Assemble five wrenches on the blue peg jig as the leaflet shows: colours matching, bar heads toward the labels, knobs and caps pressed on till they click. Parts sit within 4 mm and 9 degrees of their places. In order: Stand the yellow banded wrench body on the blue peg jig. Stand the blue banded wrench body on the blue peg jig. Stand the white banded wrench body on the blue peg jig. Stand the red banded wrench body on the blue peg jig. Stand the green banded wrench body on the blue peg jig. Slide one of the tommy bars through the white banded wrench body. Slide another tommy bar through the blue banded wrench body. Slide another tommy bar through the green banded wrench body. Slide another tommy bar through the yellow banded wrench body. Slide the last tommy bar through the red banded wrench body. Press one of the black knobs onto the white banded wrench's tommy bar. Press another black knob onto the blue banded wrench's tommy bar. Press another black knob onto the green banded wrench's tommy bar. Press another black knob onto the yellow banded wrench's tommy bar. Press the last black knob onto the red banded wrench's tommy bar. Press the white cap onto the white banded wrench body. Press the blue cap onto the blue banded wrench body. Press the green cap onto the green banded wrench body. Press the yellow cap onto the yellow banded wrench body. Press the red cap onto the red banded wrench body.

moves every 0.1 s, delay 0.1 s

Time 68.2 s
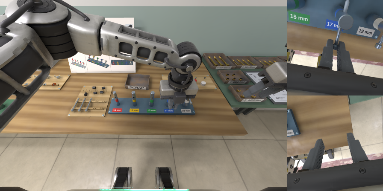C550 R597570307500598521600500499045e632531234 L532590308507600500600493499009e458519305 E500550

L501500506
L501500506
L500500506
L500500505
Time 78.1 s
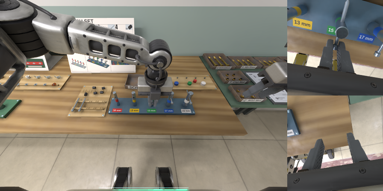C550 R597570307500598521600500499045e632531234 L512590312500600500600500499009e442519306 E500550

hold
L501500500500501500517
hold
hold
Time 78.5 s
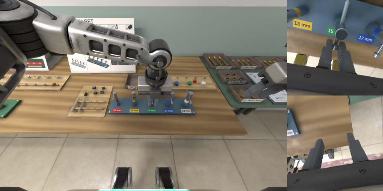C550 R597570307500598521600500499045e632531234 L512590312500600500600500498026e442519306 E500550

hold
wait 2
L499494491
L496489481
L479488481
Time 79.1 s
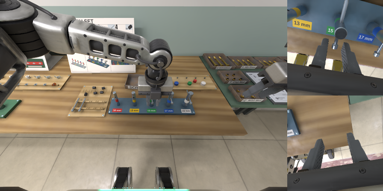C550 R597570307500598521600500499045e632531234 L512589310500600500600500498026e441517305 E500550

L458492487
L444497494
L439500498e441496481
L437501500e441498475
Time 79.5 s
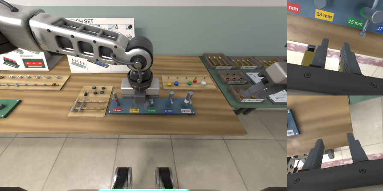C550 R597570307500598521600500499045e632531234 L497586305500600500600500498026e426516302 E500550

L437501501e441501469
L437501501e445504464
L437501501
L437500500
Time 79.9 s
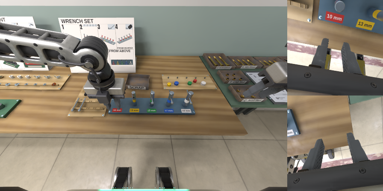C550 R597570307500598521600500499045e632531234 L471586305500600500600500499026e402516290 E500550

L437501501
L437503502
L440507504
L451517511
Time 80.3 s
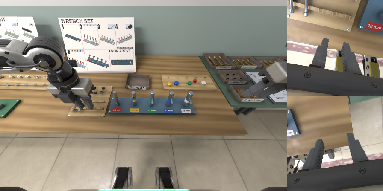C550 R597570307500598521600500499045e632531234 L444587305501600500600499498026e382521269 E500550

L466526516e495508490
L482525516e502503504
L494518512
L500510507
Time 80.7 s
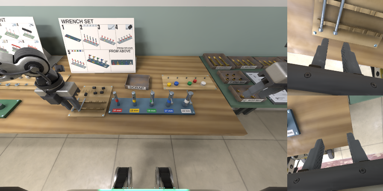C550 R597570307500598521600500499045e632531234 L429596311500600500600500498026e379525262 E500550

hold
hold
hold
L500508500
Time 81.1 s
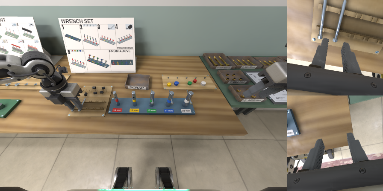C550 R597570307500598521600500499045e632531234 L429598312500600500600500498026e379525263 E500550

L500515500
L500518500
L500515500500499500500
L500509500
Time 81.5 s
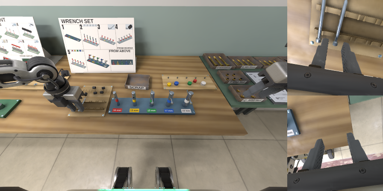C550 R597570307500598521600500499045e632531234 L429603313500600500600500498026e380526264 E500550

hold
hold
L500500500
L500500500500500500474
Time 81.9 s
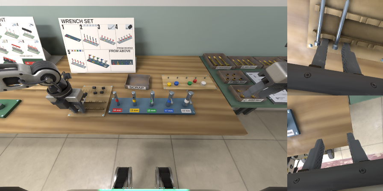C550 R597570307500598521600500499045e632531234 L429605313500600500600500499026e380527265 E500550

hold
hold
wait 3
L501489498
L502478494
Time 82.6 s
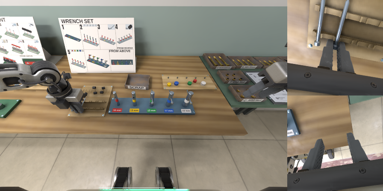C550 R597570307500598521600500499045e632531234 L429605312500600500600500499009e380527264 E500550

L506472478
L512473463
L525477459
L539482466e506489513
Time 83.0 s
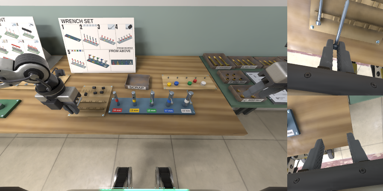C550 R597570307500598521600500499045e632531234 L431595304500600500600500499009e377526258 E500550

L551490480
L558497492
L562500498
L562500499e549489557
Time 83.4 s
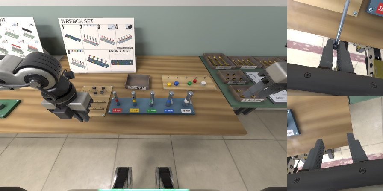C550 R597570307500598521600500499045e632531234 L451590294499600500600501499009e384521272 E500550

L562500499e555491551
L562500500e557494544
L557500503
L548501507
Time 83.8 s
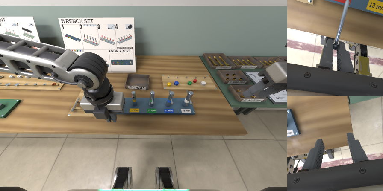C550 R597570307500598521600500499045e632531234 L477590294499600500600501499009e407517294 E500550

L532500511
L518500513
L507500509
hold
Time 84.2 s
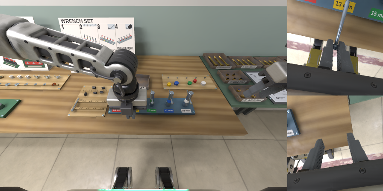C550 R597570307500598521600500499045e632531234 L491590298499600500600501499009e422518301 E500550

L500500501
hold
hold
L500500502
L500500505
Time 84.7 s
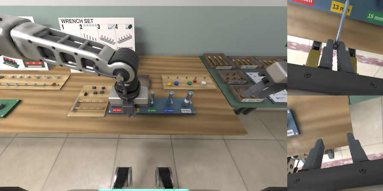C550 R597570307500598521600500499045e632531234 L492590299500600500600500499009e422518301 E500550

L500500506
L500500506
L500500506
L500500506500501500500
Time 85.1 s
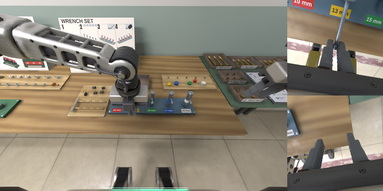C550 R597570307500598521600500499045e632531234 L492590301500600500600500499009e422518301 E500550

L500500506
L500500506
L500500506
L500500505
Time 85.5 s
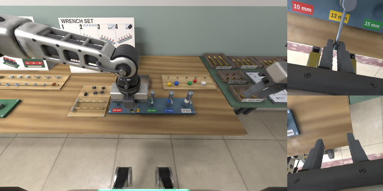C550 R597570307500598521600500499045e632531234 L492590304500600500600500498009e422518301 E500550

L500500506
L501500506
L501500506
L500500506
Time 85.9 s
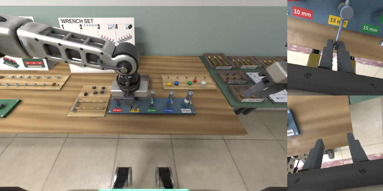C550 R597570307500598521600500499045e632531234 L492590306500600500600500498009e422519302 E500550

L500499506
L500499506
L500500505
L500500506
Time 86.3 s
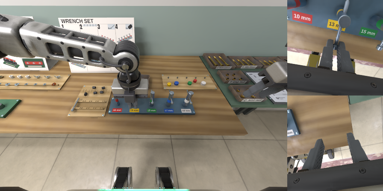C550 R597570307500598521600500499045e632531234 L492590309500600500600500499009e422519302 E500550

L500500506
L500500506
L500500506
L500500505
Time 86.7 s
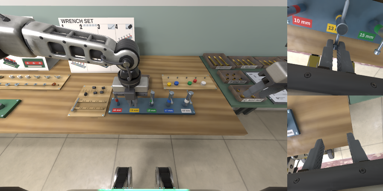C550 R597570307500598521600500499045e632531234 L492590311500600500600500498009e422519302 E500550

hold
L500500501
hold
hold
L500500500500500500517
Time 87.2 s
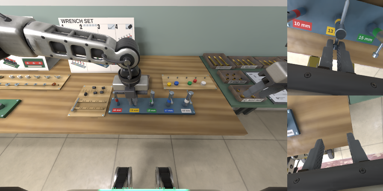C550 R597570307500598521600500499045e632531234 L492590313500600500600500498009e422519302 E500550

hold
hold
hold
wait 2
L500494490
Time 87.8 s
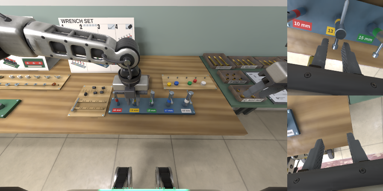C550 R597570307500598521600500499045e632531234 L492590312500600500600500498026e422519302 E500550

L496489480
L478489480e477490489
L458493487e457491479
L443497494
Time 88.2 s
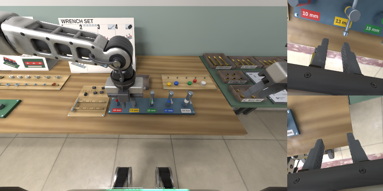C550 R597570307500598521600500499045e632531234 L483586306500600500600500499026e413516297 E500550

L438500498
L437501500
L437501501
L436501501
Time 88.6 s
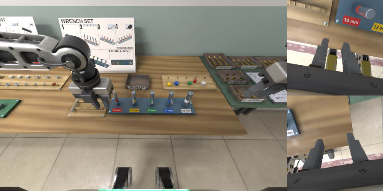C550 R597570307500598521600500499045e632531234 L456586305500600500600500498026e390519279 E500550

L436501501
L437503502e470509448
L439507504
L451517511
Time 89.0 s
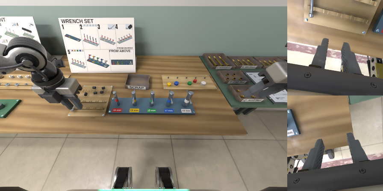C550 R597570307500598521600500499045e632531234 L433587306501600500600499498026e379523262 E500550

L465526517
L482525517
L494519513
L499510507
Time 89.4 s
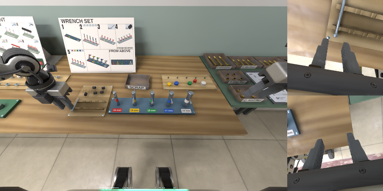C550 R597570307500598521600500499045e632531234 L420597312500600499600500498026e377527257 E500550

hold
L500500500
hold
L500501500
L500508500
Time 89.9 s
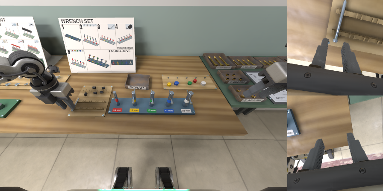C550 R597570307500598521600500499045e632531234 L420598313500600500600500498026e377527258 E500550

L501516499
L501518499
L501515500
L500508500
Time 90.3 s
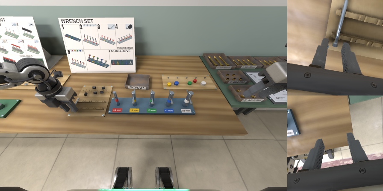C550 R597570307500598521600500499045e632531234 L421604313500600500600500498026e377528259 E500550

L500503500
hold
hold
L500500500500500500474
hold
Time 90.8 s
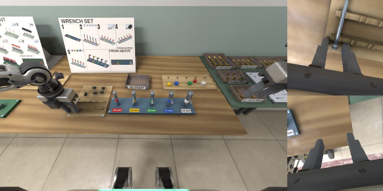C550 R597570307500598521600500499045e632531234 L421605313500600500600500498026e377529259 E500550

hold
hold
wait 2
L500489498
L502478494
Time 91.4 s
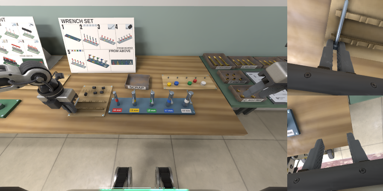C550 R597570307500598521600500499045e632531234 L421605312500600500600500498009e377528259 E500550

L507472478
L513472462
L526476459
L540483466e502493507
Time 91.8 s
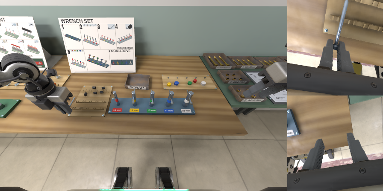C550 R597570307500598521600500499045e632531234 L424595304500600500600500498009e375528252 E500550

L552491480e513486536
L559497492
L562499498
L562500500
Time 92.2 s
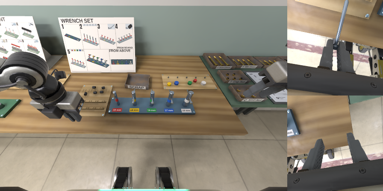C550 R597569307500598521600500499045e632531234 L444589295499600500600501498009e380522264 E500550

L557501503
L548501507
L533500512
L518500514
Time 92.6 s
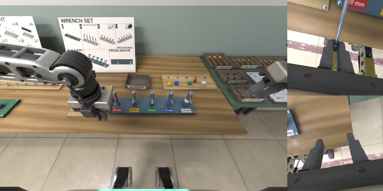C550 R597569307500598521600500499045e632531234 L467590296499600500600501498009e397519287 E500550

L508500509
hold
hold
hold
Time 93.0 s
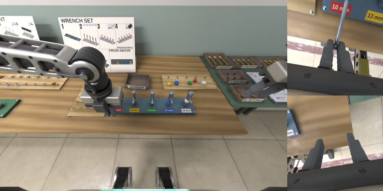C550 R597569307500598521600500499045e632531234 L472590299500600500600500498009e402520291 E500550

L500500502e499496500
L500500504
L500500506
L500500506
